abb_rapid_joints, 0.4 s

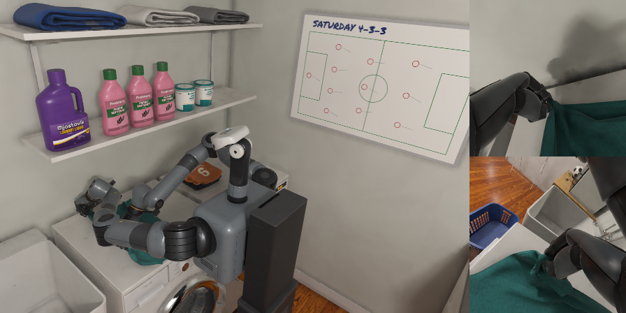R joints 103 29 -101 104 97 -27 6, 454 175 76, 0 -4 -100, 6 100 -4, 0, tips 17 44 121, 24 58 124, 6 58 124, -13 53 121. L joints 70 32 -73 56 44 -55 78, 805 152 54, 11 -11 -99, -92 -38 -6, 0, tips 15 -49 119, 24 -58 125, 6 -53 123, -13 -50 121. Torso joints 642. Base. Camera -490 715 1013, 55 -70 -45, -77 -64 6
T_ROB_R: MoveAbsJ [102.9,29.3,-100.7,104.1,96.6,-27.5,6.1], vmax, fine, tool0;
T_ROB_R: g_MoveTo 0.0;
T_ROB_R: Set_thumb [16.8,43.6,121.0];
T_ROB_R: Set_index [24.5,58.0,124.4];
T_ROB_R: Set_middle [5.6,57.7,124.0];
T_ROB_R: Set_ring [-13.1,52.7,121.2];
T_ROB_L: MoveAbsJ [70.1,32.0,-73.1,55.9,43.8,-54.8,77.6], vmax, fine, tool0;
T_ROB_L: g_MoveTo 0.0;
T_ROB_L: Set_thumb [15.4,-48.7,119.4];
T_ROB_L: Set_index [24.4,-57.7,125.2];
T_ROB_L: Set_middle [5.6,-52.6,123.2];
T_ROB_L: Set_ring [-12.8,-50.0,121.3];
Set_torso [641.9];
Set_base [0.0,0.0,0.0];

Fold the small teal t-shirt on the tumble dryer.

T_ROB_R: MoveAbsJ [102.9,29.2,-100.7,104.0,96.7,-27.5,6.1], vmax, fine, tool0;
T_ROB_R: Set_thumb [22.1,72.0,105.2];
T_ROB_R: Set_index [22.5,38.5,115.2];
T_ROB_R: Set_middle [5.6,47.9,119.5];
T_ROB_R: Set_ring [-13.2,52.5,121.2];
T_ROB_L: MoveAbsJ [70.0,32.4,-73.0,56.6,43.7,-55.0,77.7], vmax, fine, tool0;
T_ROB_L: Set_thumb [21.4,-71.7,106.4];
T_ROB_L: Set_index [22.5,-35.4,115.0];
T_ROB_L: Set_middle [5.6,-45.2,119.3];
T_ROB_L: Set_ring [-12.9,-50.2,121.3];
Set_base [0.1,0.0,0.0];
